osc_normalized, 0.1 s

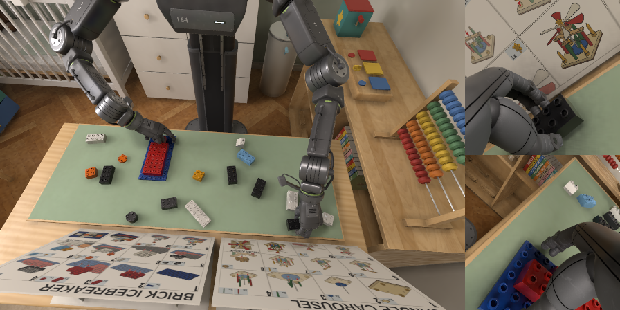R 354 -147 36, -1 1 -100, -3 100 1, 81, tips 13 -11 103, 20 89 104, 5 89 105, -8 34 55, -18 33 50. L 639 345 38, 0 0 -100, -99 -12 0, 26, tips 13 -21 104, 19 -59 105, 5 -59 105, -8 -34 50, -18 -33 46. Base. Camera 803 132 700, -51 0 -86, -5 100 3

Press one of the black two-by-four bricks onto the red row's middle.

[0.052, -0.012, 0.059, -0.001, -0.002, -0.021, -1.00, 0.000, 0.000, 0.000, 0.000, 0.000, 0.000, 0.000, 0.000, 0.000, 0.000, 0.000, 0.000, 0.000, 0.000, 0.000, -0.066, -0.143, 0.041, 0.000, -0.001, -0.007, 0.73, 0.000, 0.000, 0.000, 0.000, 0.000, 0.000, 0.000, 0.000, 0.000, 0.000, 0.000, 0.000, -0.001, 0.000, -0.009, 0.000, 0.000, 0.000]
